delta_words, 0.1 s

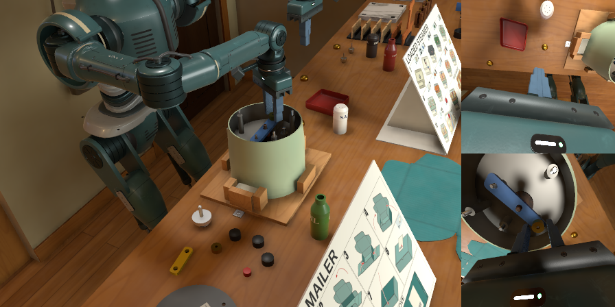R 52 595 956, 0 100 1, -47 0 88, 34. L 162 504 1183, 0 100 1, -63 0 -77, 0. Base. Camera 761, -6 60 80, 100 10 0

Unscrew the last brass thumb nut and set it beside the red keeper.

R left 1 near 1 cw 24 L open 1
